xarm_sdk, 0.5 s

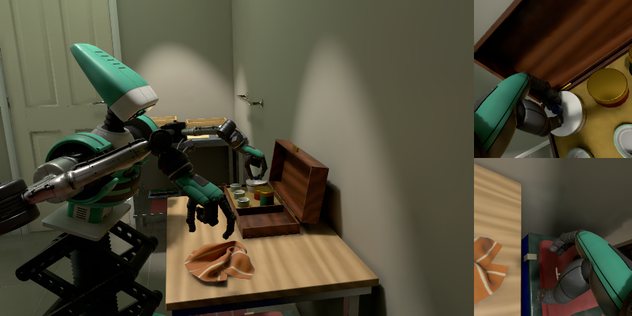R 476 -393 173, -1 0 -100, 97 -24 -1, 70, tips 15 4 124, 24 90 125, 7 89 126, -10 40 66, -21 39 59. L 531 316 84, 3 0 -100, -96 -27 -3, 16, tips 15 -31 125, 25 -63 126, 6 -61 125, -10 -43 56, -22 -42 51. Base. Camera 642 -1217 547, -12 96 -24, 99 11 -3
right.set_servo_cartesian([475.7, -392.5, 172.9, -179.6, 0.2, 76.0])
right.set_gripper_position(623)
right.move_thumb(14.8, 4.0, 124.5)
right.move_index(24.0, 89.5, 125.4)
right.move_middle(6.5, 89.3, 125.7)
right.move_ring(-9.8, 40.4, 66.0)
right.move_little(-21.3, 39.2, 59.2)
left.set_servo_cartesian([530.9, 315.6, 84.5, -178.3, -0.3, -74.6])
left.set_gripper_position(139)
left.move_thumb(15.0, -31.2, 124.8)
left.move_index(25.1, -62.9, 126.3)
left.move_middle(6.0, -60.9, 125.0)
left.move_ring(-10.1, -43.0, 55.9)
left.move_little(-22.1, -41.8, 50.9)
base.move(0.0, 0.0, 0.0)

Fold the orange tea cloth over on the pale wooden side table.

right.set_servo_cartesian([475.7, -392.1, 172.0, -179.8, 0.0, 77.2])
right.set_gripper_position(524)
right.move_thumb(14.8, 12.0, 124.5)
right.move_index(24.0, 81.1, 125.3)
right.move_middle(6.5, 80.8, 125.7)
right.move_ring(-9.8, 40.3, 65.8)
right.move_little(-21.1, 39.3, 58.8)
left.set_servo_cartesian([531.1, 315.6, 98.1, -178.3, -0.4, -74.6])
left.set_gripper_position(230)
left.move_thumb(15.1, -26.1, 123.8)
left.move_index(23.9, -67.0, 125.1)
left.move_middle(6.0, -67.4, 124.9)
left.move_ring(-10.0, -40.6, 63.5)
left.move_little(-21.4, -39.9, 56.9)
base.move(0.0, 0.1, 0.0)
